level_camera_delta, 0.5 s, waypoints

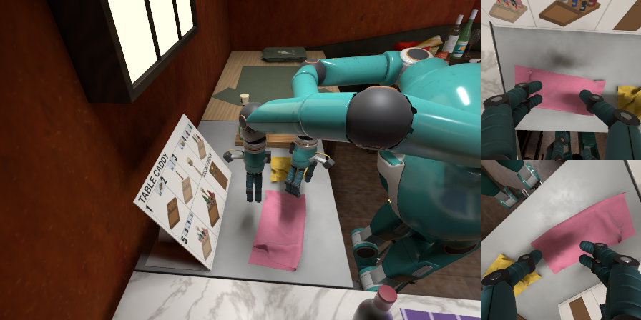R 158 566 606, 1 100 0, -65 1 -76, 56, tips 0 -37 145, 12 36 146, -12 35 146. L 22 556 585, 1 100 1, 11 -1 99, 56, tips 0 37 145, 12 -36 147, -12 -36 147. Base. Camera 711, -2 61 79, 100 4 0

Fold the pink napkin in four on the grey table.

R513490456499432500501t500500500i500500500m500500500 L500500500500500500501t500500500i500500500m500499500
